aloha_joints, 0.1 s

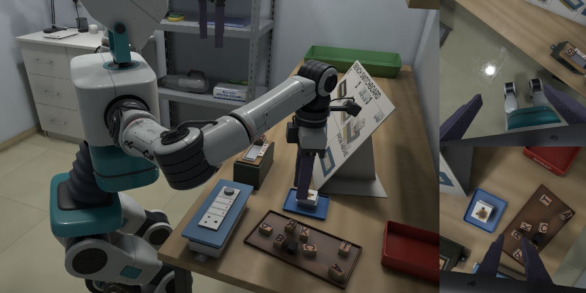R joints -17 104 35 97 -74 105 41, 375 -480 120, 0 1 -100, -44 -90 -1, 36. L joints 159 9 -124 70 -23 105 -132, 367 69 340, 0 0 -100, 0 -100 0, 128. Torso joints 195. Base. Camera -47 -1021 595, 33 81 -49, 93 -38 1
[2.781, 0.165, -2.156, 1.220, -0.401, 1.826, -2.307, 1.00, -0.304, 1.810, 0.616, 1.692, -1.291, 1.830, 0.722, 0.28, 0.195, 0.000, 0.000, 0.000]

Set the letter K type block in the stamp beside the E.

[2.782, 0.165, -2.156, 1.221, -0.402, 1.827, -2.307, 1.00, -0.283, 1.724, 0.560, 1.669, -1.391, 1.824, 0.836, 0.28, 0.195, 0.000, 0.000, 0.000]
